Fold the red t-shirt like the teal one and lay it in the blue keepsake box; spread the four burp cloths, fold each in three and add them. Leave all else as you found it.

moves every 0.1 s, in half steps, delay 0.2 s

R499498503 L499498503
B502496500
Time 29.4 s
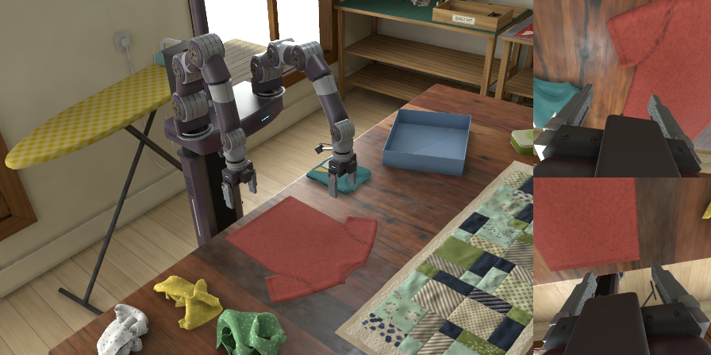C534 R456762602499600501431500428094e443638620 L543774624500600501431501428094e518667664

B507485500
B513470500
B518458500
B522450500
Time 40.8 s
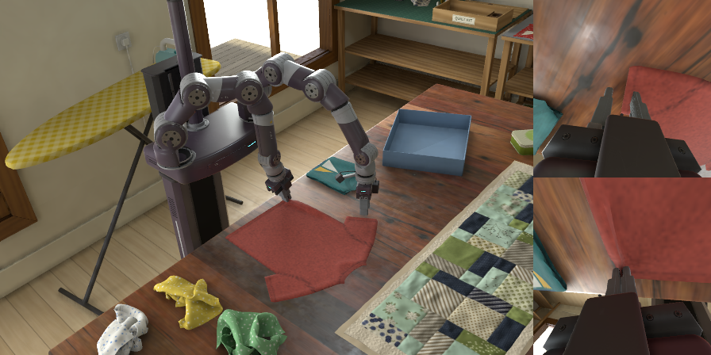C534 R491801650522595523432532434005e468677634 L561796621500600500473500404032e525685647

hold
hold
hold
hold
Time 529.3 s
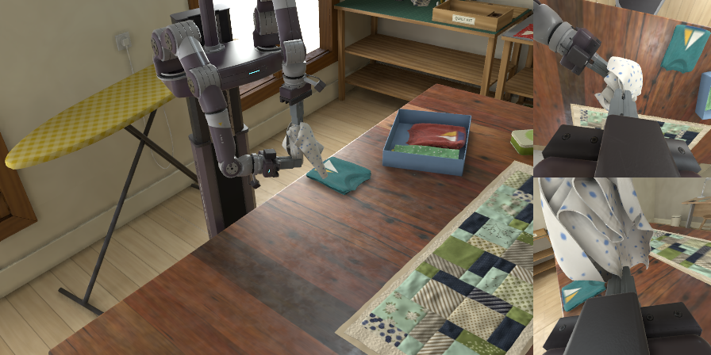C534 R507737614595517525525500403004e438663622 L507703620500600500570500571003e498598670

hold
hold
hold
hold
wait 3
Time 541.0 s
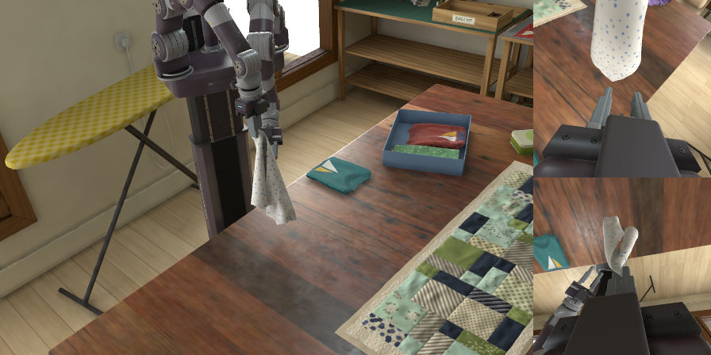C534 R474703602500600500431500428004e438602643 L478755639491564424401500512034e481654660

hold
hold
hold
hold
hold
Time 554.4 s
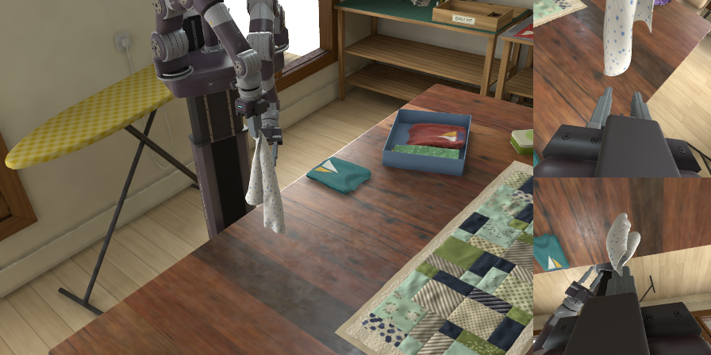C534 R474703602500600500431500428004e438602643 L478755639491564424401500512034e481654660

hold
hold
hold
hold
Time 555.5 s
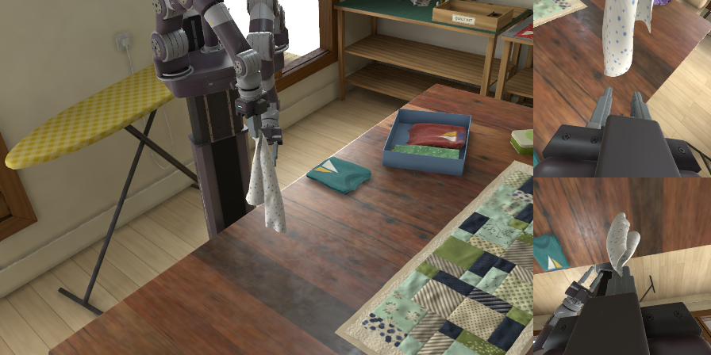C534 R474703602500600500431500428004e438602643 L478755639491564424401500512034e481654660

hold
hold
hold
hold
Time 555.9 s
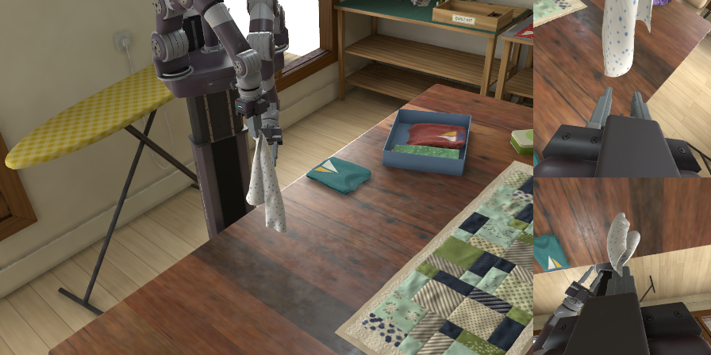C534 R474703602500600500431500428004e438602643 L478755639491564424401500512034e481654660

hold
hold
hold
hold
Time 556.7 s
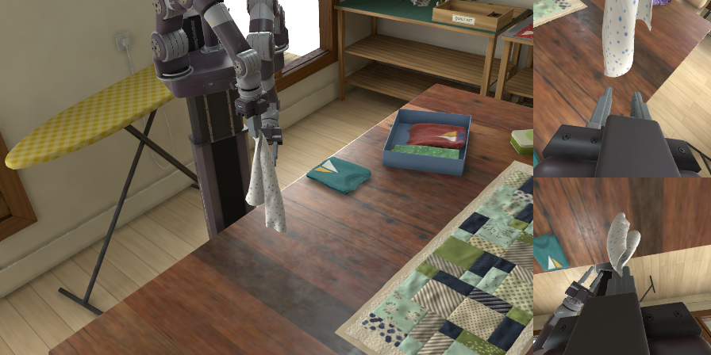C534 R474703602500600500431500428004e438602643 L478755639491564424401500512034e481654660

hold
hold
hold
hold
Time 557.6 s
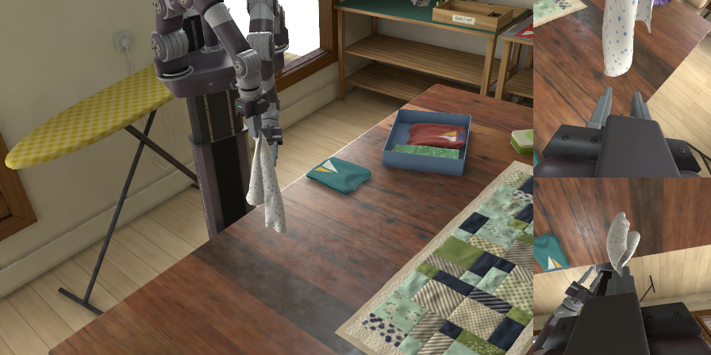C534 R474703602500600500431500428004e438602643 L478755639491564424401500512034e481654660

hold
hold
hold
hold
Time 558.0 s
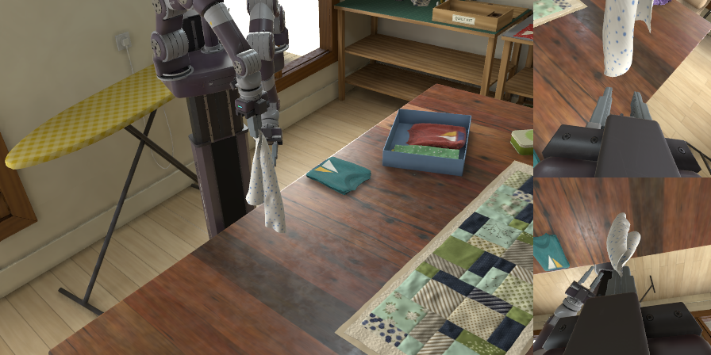C534 R474703602501600500431500428004e438602643 L478755639491564424401500512034e481654660

hold
hold
hold
hold
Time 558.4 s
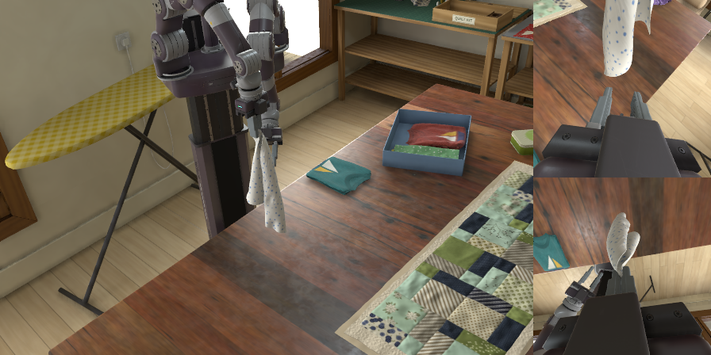C534 R474703602500600500431500428004e438602643 L478755639491564424401500512034e481654660

hold
hold
hold
hold
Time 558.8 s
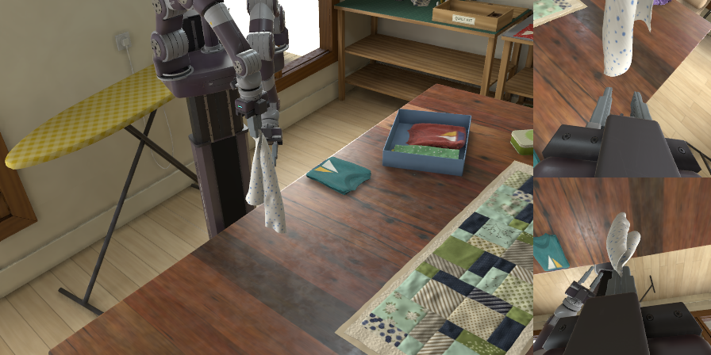C534 R474703602500600500431500428004e438602643 L478755639491564424401500512034e481654660

hold
hold
hold
hold
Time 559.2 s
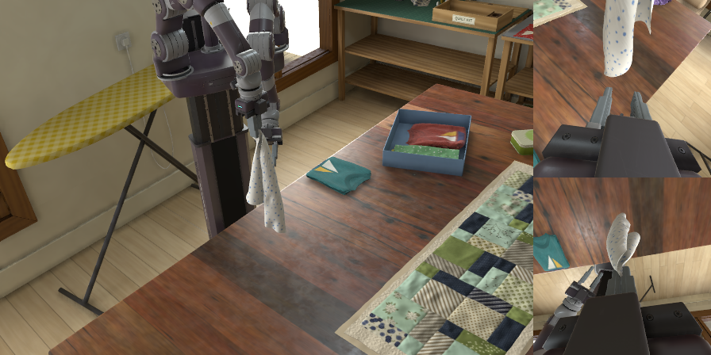C534 R474703602500600500431500428004e438602643 L478755639491564424401500512034e481654660

hold
hold
hold
hold
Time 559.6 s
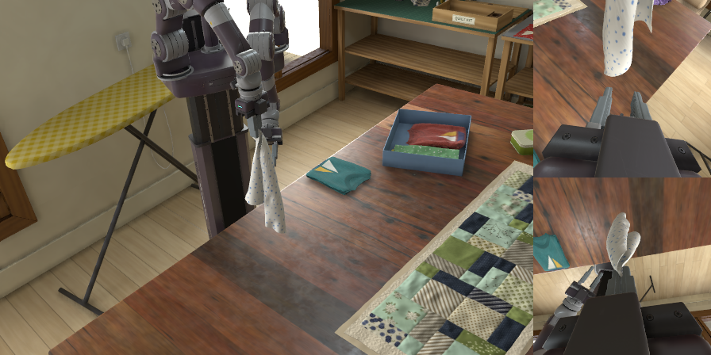C534 R474703602500600500431500428004e438602643 L478755639491564424401500512034e481654660

hold
hold
hold
hold
hold
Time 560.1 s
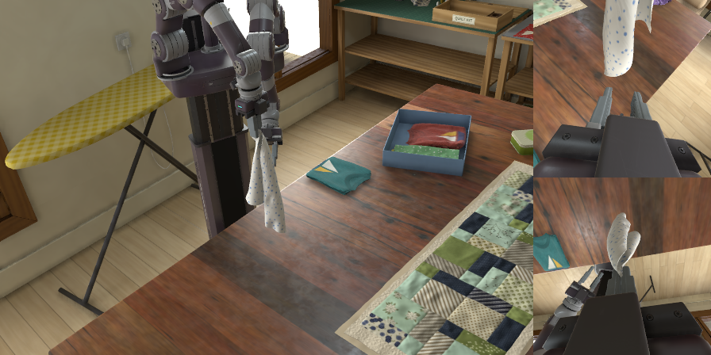C534 R474703602500600500431500428004e438602643 L478755639491564424401500512034e481654660

hold
hold
hold
hold
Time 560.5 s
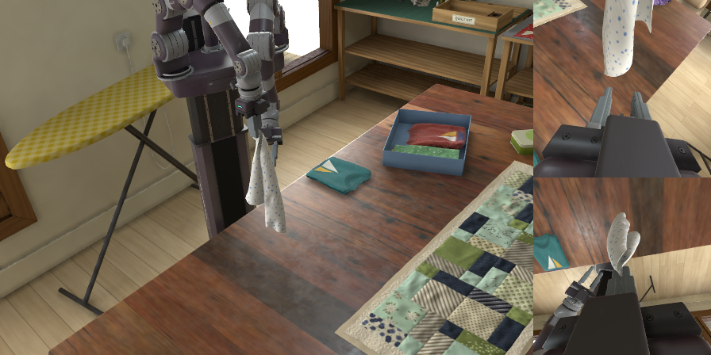C534 R474703602500600500431500428004e438602643 L478755639491564424401500512034e481654660

hold
hold
hold
hold
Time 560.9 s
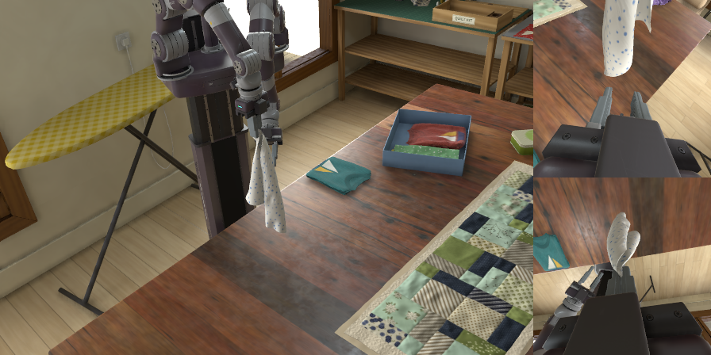C534 R474703602500600500431500428004e438602643 L478755639491564424401500512034e481654660

hold
hold
hold
hold
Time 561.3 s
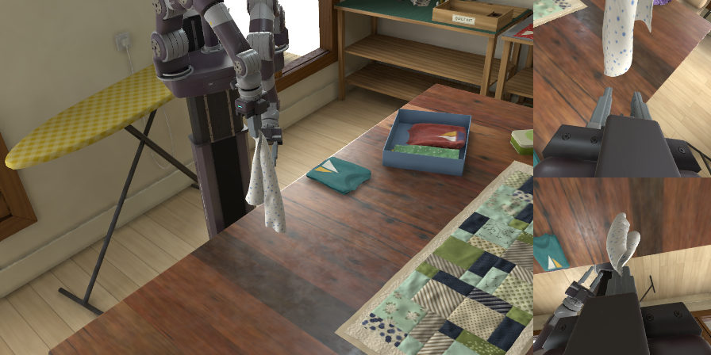C534 R474703602500600500431500428004e438602643 L478755639491564424401500512034e481654660

hold
hold
hold
hold
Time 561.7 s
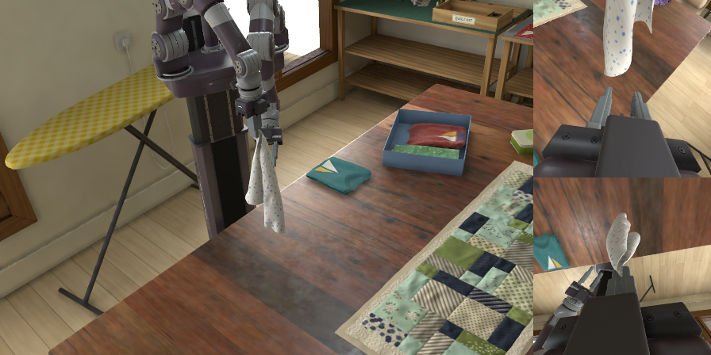C534 R474703602500600500431500428004e438602643 L478755639491564424401500512034e481654660

hold
hold
hold
hold
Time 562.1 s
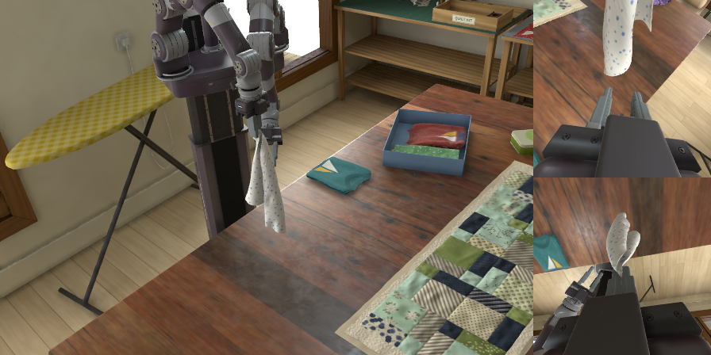C534 R474703602500600500431500428004e438602643 L478755639491564424401500512034e481654660

hold
hold
hold
hold
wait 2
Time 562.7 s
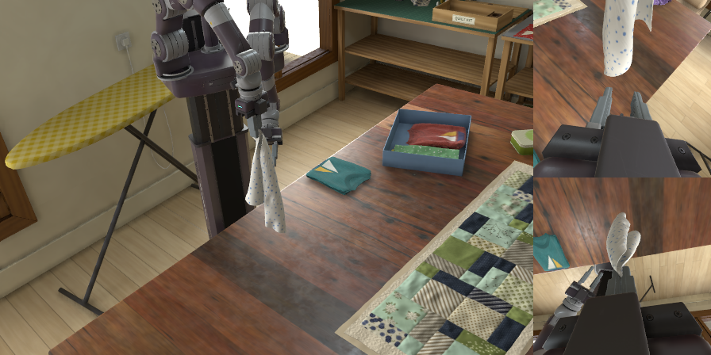C534 R474703602500600500431500428004e438602643 L478755639491564424401500512034e481654660

hold
hold
hold
hold
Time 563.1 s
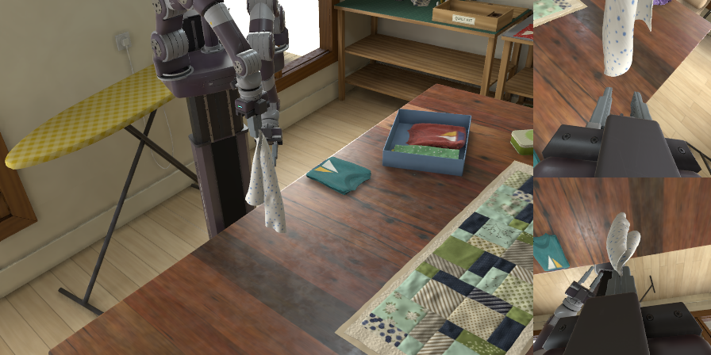C534 R474703602500600500431500428004e438602643 L478755639491564424401500512034e481654660

hold
hold
hold
hold
hold
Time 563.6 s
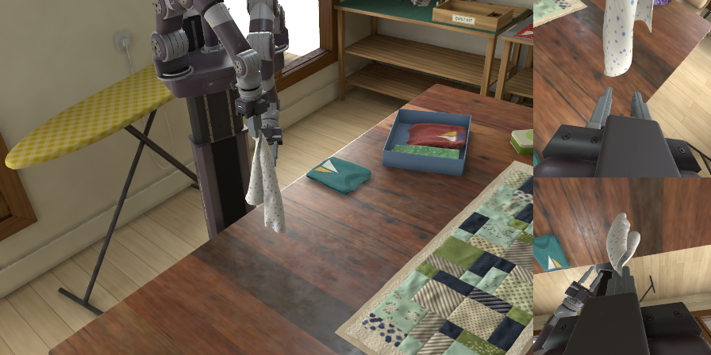C534 R474703602500600500431500428004e438602643 L478755639491564424401500512034e481654660

hold
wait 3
R499498503500502500500
R501498502500510500500 L498498501497502499500
R501498502500516500500 L499496498494502501500
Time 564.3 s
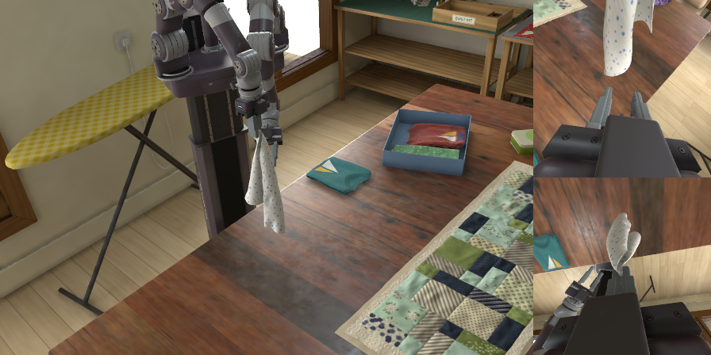C534 R474703602501600500431500428004e438602643 L478755639491564424401500512034e481654660

R500498500500520500500 L499496498494504501500
R500498500500522500500 L499496498494504501500
R502498499500522500500 L499494498494504501500
R502498499500522500500 L498494496492504501500
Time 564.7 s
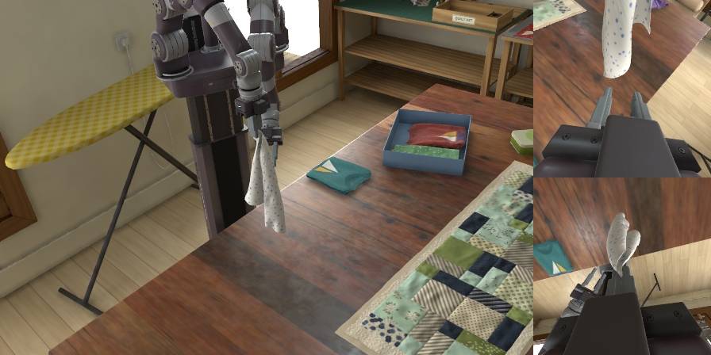C534 R474703602500600500424500435004e438602643 L478755639490562422401500513034e482655660

R502498499500522500500 L498494496492504501500
R502498499500522500500 L498494496494504501500
R502498499500520500500 L498494495494506501500
R502498499500520500500 L498494495494504501500
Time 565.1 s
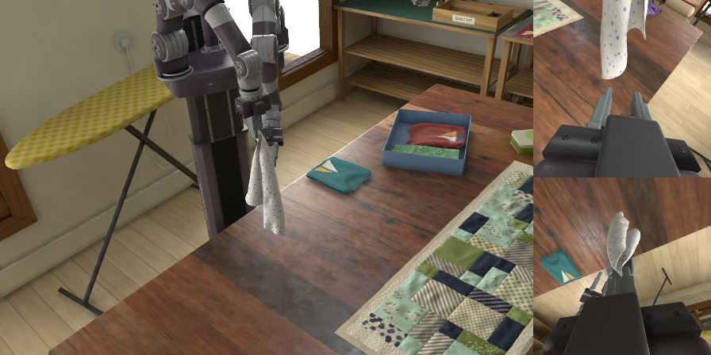C534 R475703601500600500414500450004e439602642 L478754638487558419401500516034e485657660

R502498499500522500500 L498494495495504502500
R502498499500522500500 L497494493495504502500
R502498499500520500500 L493494490490508502500
R502498499500520500500 L492492488486510504500
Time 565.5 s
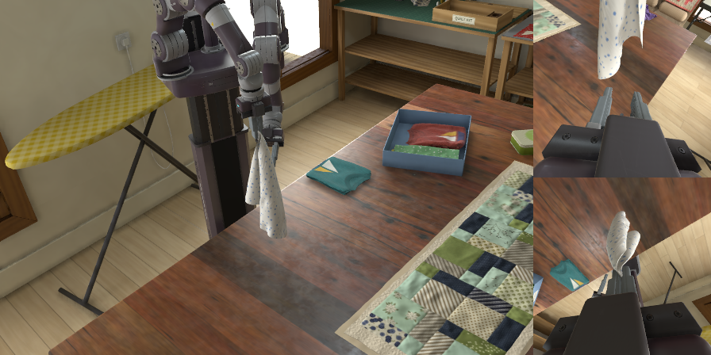C534 R475703600500600500407500464004e439603641 L478753636483554418402500520034e487658660

R502498499500522500500 L491492484486512504500
R502498499499522498500 L487492482486512504500
R502498499499520498500 L486492478486512504500
R501498497500520500500 L483490477485512505497
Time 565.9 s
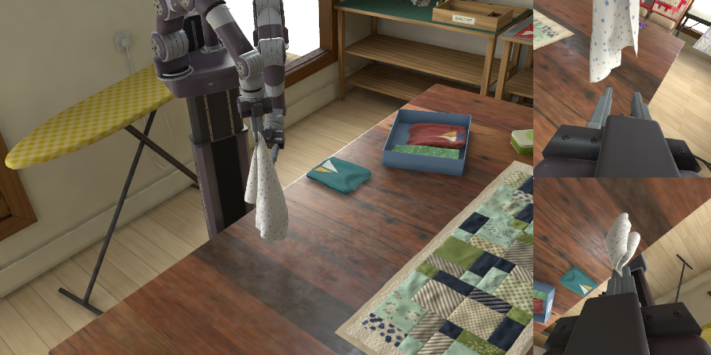C534 R476703599500600500402500479004e439603641 L476752633476546415404500527034e491661661

R501498497500522500500 L482490475485512505500
R501498497500520500500 L482492475486512504500
R502498499500512500500 L489494485
hold
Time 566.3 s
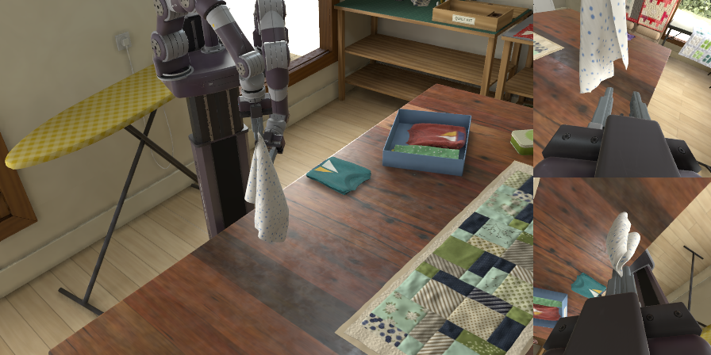C534 R476703599500600500400500492004e440604641 L473750628469537413406500534031e493663661

hold
R498498505498500501500
hold
R499498503
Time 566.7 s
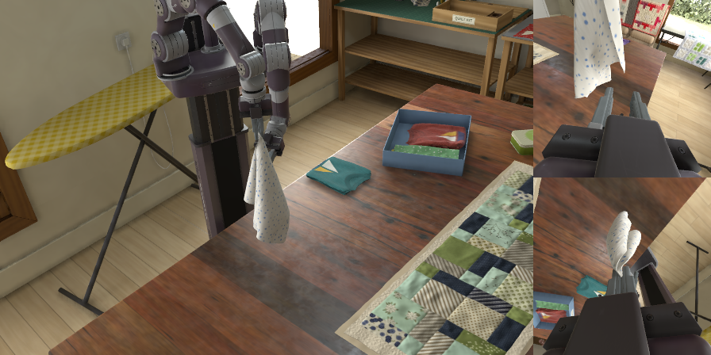C534 R477703598500600500400500498004e440604641 L472750626465534413407500537031e493664660

hold
hold
hold
hold
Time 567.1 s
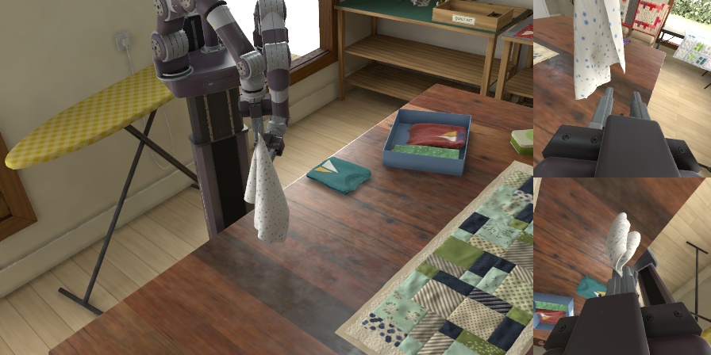C534 R477703598500600500400500498004e440604641 L472750626466535413407500537031e493664660

hold
hold
hold
hold
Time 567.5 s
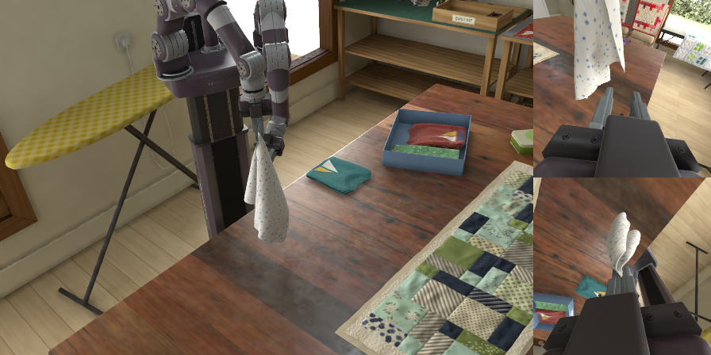C534 R477703598500600500400500498004e440604641 L472750626466535413407500537031e493664660

hold
hold
hold
hold
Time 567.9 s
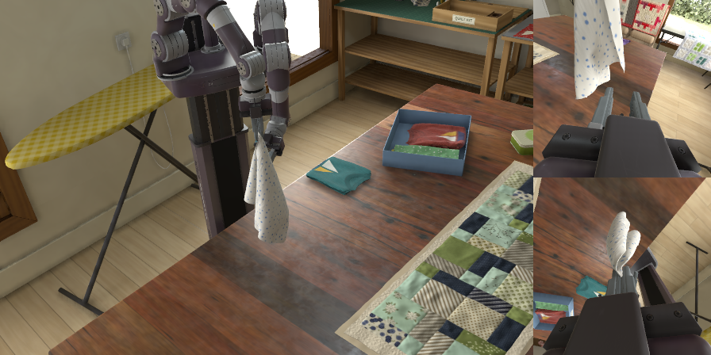C534 R477703598500600500400500498004e440604641 L472750626466535413407500537031e493664660

hold
hold
hold
hold
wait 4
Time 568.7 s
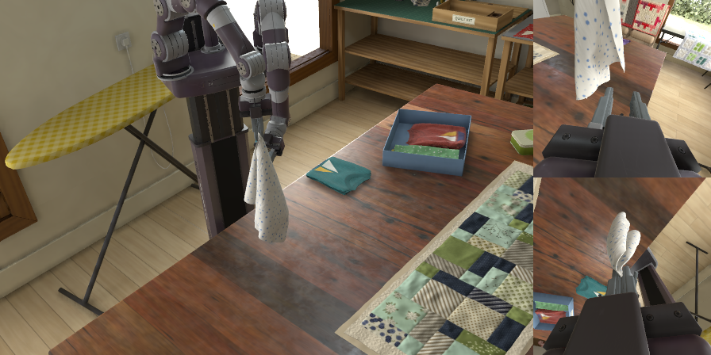C534 R477703598500600500400500498004e440604641 L472750626466535413407500537031e493664660

hold
hold
hold
hold
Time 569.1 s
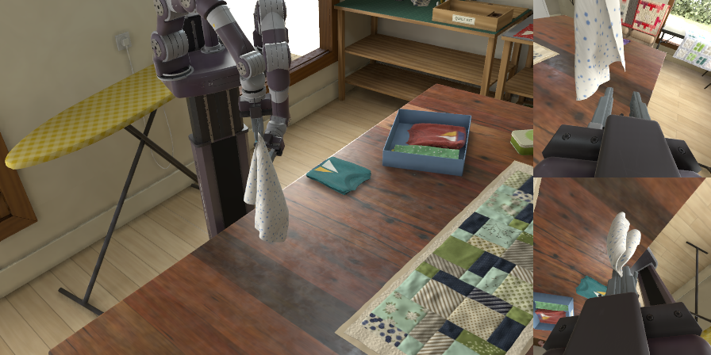C534 R477703598500600500400500498004e440604641 L472750626466535413407500537031e493664660

hold
hold
hold
hold
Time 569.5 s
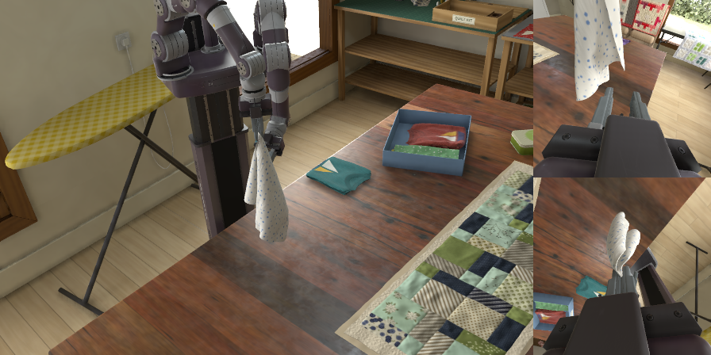C534 R477703598500600500400500498004e440604641 L472750626466535413407500537031e493664660

hold
hold
hold
hold
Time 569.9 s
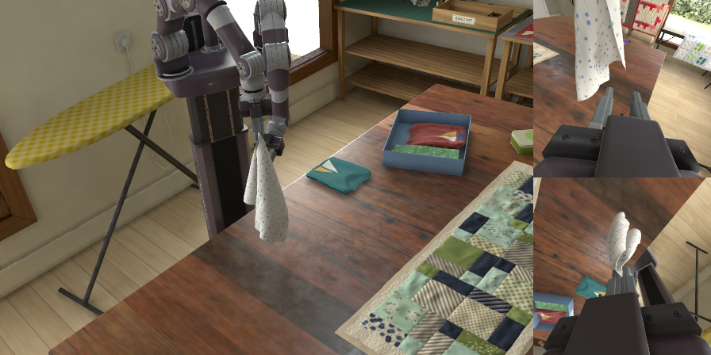C534 R477703598500600500400500498004e440604641 L472750626466535413407500537031e493664660

hold
hold
hold
hold
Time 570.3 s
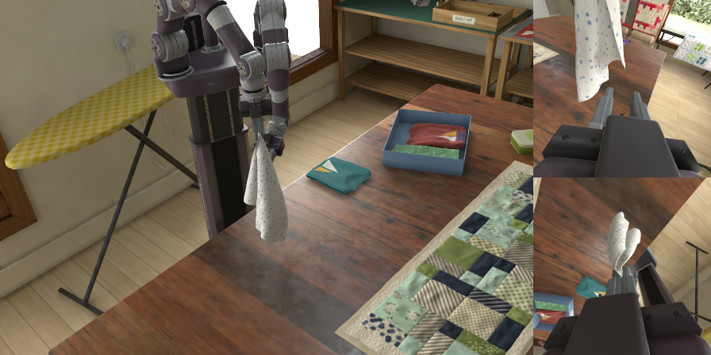C534 R477703598500600500400500498004e440604641 L472750626466535413407500537031e493664660

hold
hold
hold
hold
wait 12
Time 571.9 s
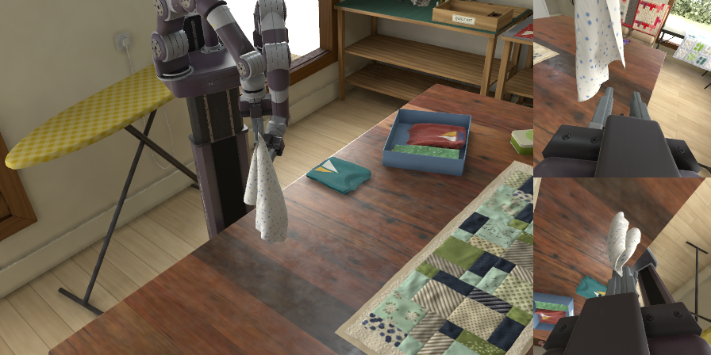C534 R477703598500600500400500498004e440604641 L472750626466535413407500537031e493664660

hold
hold
hold
hold
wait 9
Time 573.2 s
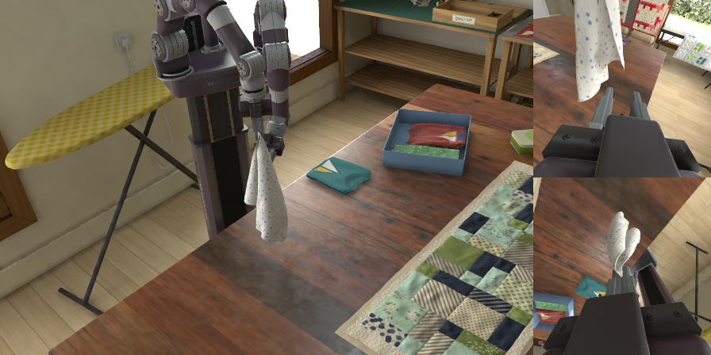C534 R477703598500600500400500498004e440604641 L472750626466535413407500537031e493664660

hold
L486500478495500502500
L471500456491498504500
L467500451489496505500
